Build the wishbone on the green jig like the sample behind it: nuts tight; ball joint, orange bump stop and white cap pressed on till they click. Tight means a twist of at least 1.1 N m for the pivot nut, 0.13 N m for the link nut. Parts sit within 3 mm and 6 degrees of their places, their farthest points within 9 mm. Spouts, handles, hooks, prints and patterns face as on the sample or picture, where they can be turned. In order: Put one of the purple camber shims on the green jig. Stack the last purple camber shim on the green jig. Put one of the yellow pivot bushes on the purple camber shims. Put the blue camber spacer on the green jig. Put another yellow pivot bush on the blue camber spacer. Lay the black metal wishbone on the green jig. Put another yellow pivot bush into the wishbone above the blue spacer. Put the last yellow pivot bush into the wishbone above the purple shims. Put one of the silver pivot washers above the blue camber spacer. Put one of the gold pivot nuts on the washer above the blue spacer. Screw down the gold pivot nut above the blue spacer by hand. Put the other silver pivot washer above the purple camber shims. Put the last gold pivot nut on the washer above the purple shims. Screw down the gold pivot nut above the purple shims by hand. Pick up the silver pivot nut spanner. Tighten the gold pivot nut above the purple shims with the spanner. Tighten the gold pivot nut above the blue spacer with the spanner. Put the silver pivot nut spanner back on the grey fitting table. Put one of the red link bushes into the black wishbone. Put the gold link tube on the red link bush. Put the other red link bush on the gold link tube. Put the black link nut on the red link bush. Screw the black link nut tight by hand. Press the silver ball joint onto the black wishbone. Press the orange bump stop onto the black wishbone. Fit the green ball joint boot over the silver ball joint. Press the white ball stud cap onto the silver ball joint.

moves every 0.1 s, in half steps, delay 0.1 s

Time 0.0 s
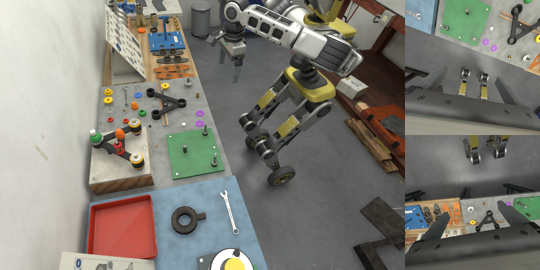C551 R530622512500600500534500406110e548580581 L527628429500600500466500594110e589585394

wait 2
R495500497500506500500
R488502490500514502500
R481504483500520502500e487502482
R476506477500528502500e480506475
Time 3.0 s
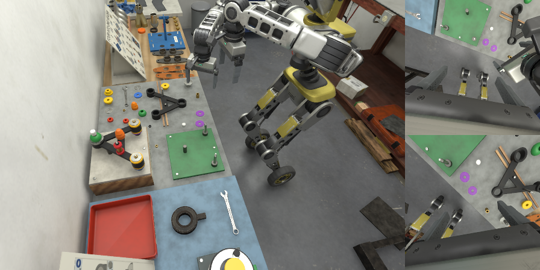C551 R503664457500600500405500530110e528614524 L527628429500600500466500594110e589585394

hold
R500532500500500500460 L523510478498490502500
R500568500500500500460 L550520456499478504500
R500590498500500502462 L566526440497470507500
R500596498 L569528435497468507500
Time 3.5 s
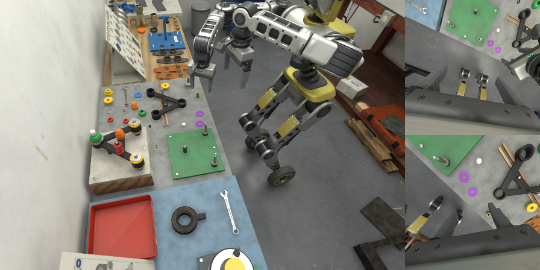C551 R503676456500600500405500530058e527620524 L536631421497600498453500588110e598587385

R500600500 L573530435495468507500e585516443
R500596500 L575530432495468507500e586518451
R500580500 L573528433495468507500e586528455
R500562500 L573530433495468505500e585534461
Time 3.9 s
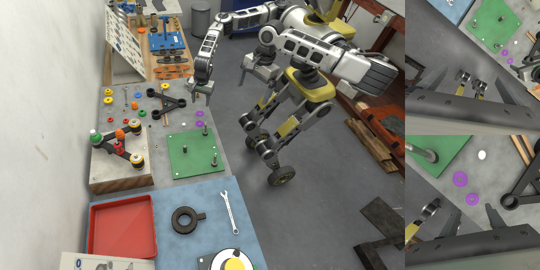C551 R503697456500600500405500530058e528630523 L552638406492599493433499574110e617592373

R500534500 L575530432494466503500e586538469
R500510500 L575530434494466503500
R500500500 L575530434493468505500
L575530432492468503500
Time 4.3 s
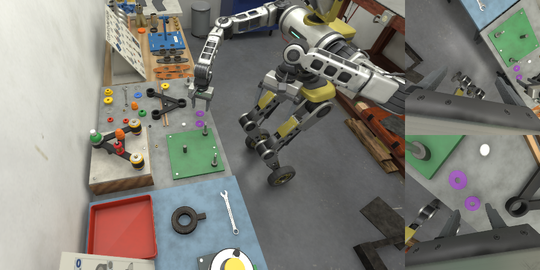C551 R503701456500600500405500530058e529633522 L568645392491599487417499555110e637602367

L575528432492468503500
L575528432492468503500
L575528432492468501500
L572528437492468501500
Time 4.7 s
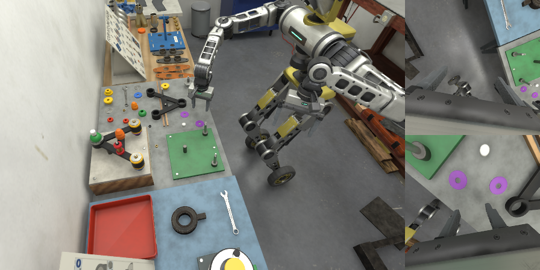C551 R503701456500600500405500530058e529633523 L585651377492598479406499533110e655617367

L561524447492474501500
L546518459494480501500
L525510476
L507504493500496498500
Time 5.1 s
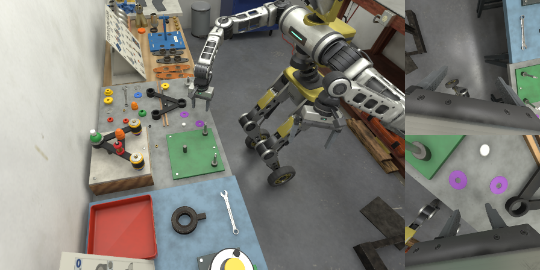C551 R503701456500600500405500530058e529633523 L595655367494597475402499519110e665626371

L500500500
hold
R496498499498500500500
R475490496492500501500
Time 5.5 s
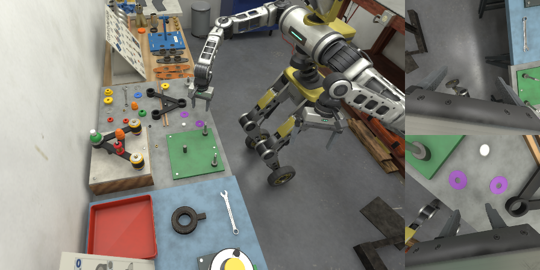C551 R503701456499600500405500530058e529633523 L595655367495597475402500518110e665625370

R450482491488500504500
R433486488484500504500
R427494483482500505500
R435506487484500504500
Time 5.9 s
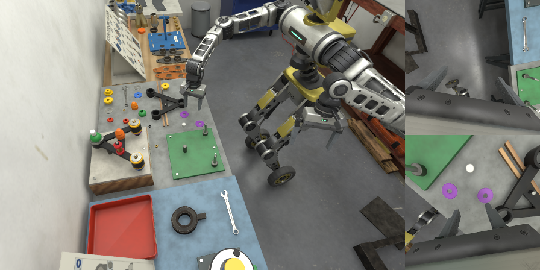C551 R490698454497599489405500530058e530633520 L595655367495597475402500518110e665625370

R452512489489500506500
R473510494
hold
R500500500498500500500
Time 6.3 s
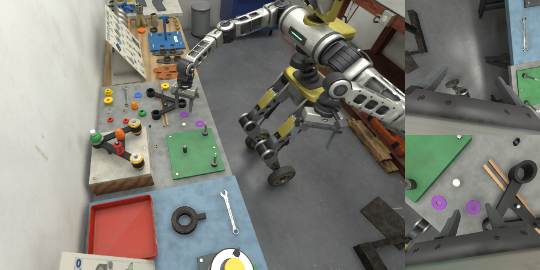C551 R483700452495599484405500530058e531634516 L595655367495597475402500518110e665625370

hold
hold
R502524498
R502546500
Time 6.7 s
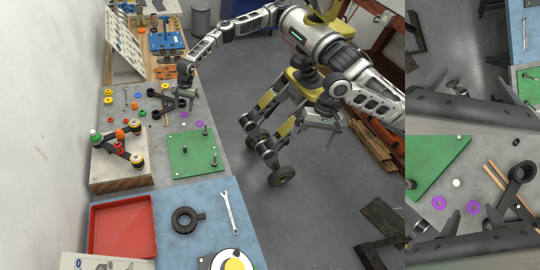C551 R483702452494598483405500530058e532635516 L595655368495597475402500518110e665625370

R500544500
R498530500
R500516500
hold
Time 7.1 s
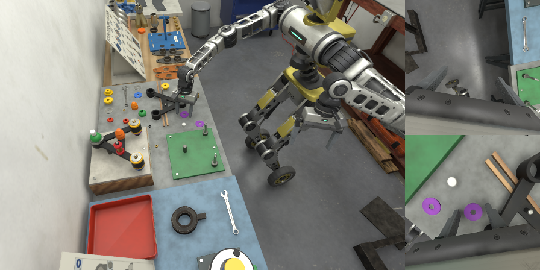C551 R483709452495598483405500530058e534639514 L595655367495597475402500518110e665625370

hold
R500500500500500500460
R500500500500500500460
R500500500500500500460
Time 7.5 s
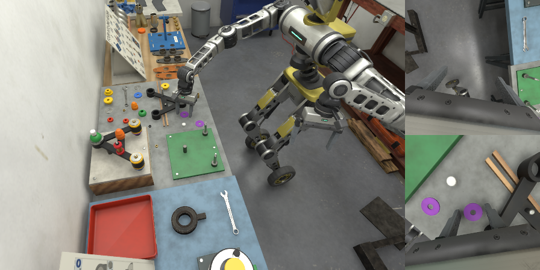C551 R483709453495598483405500530042e534639514 L595655367495597475402500518110e665625370

R500500500500500500490
R500500500500500500490
R500500500500500500490
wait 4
R500470500
R500436500
R500414500
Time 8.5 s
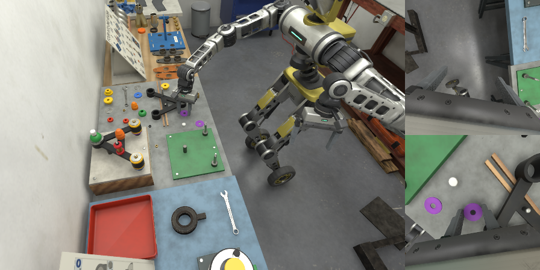C551 R483702453494598483405500530041e531635517 L595655367495597475402500518110e665625370

R500408500
R500406500
R502406500
R502406500
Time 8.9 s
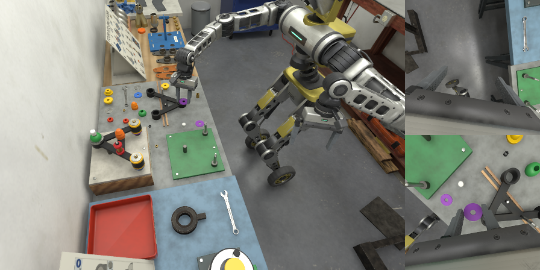C551 R483682452494598483405500530041e529625520 L595655367495597475402500518110e665625370

R500410500
R500424500
R500442500
R500470500
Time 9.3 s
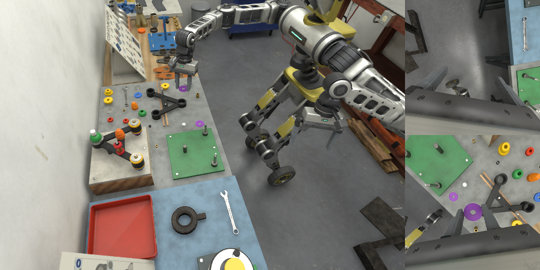C551 R483665453494598483405500530041e529617520 L595655367495597475402500518110e665625370

R500492500
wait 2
L500502500
R500498500e502504498 L500510500e498516500
Re501510496 L500520500e498526500
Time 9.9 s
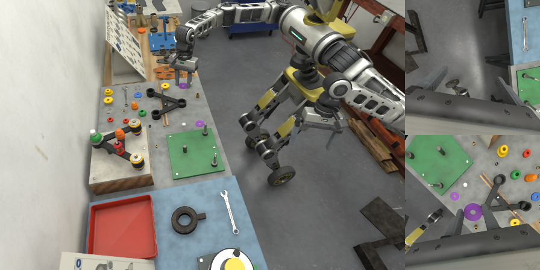C551 R483664453495598483405500530041e529616520 L595656368495597475402500518110e665627370

R500500500e503514493 L500524500e498528502
Re501510496 L500520500e502520502
R500502500 L500514500e500514500
hold
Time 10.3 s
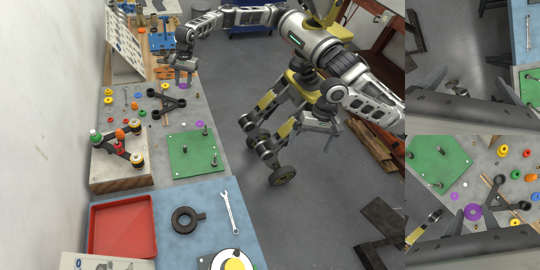C551 R483664453495598483405500530041e529619519 L595660367495597475402500518110e664631370

hold
hold
hold
hold
R500500500 B506500505
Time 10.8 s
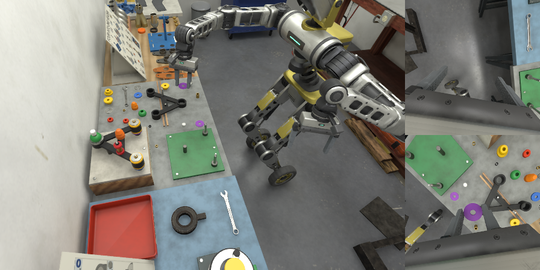C551 R483664453494598483405500530041e529619519 L595661367495597475402500518110e664631370

B517500515
B529501526
R497502496 L500502498 B541501536
B550502544
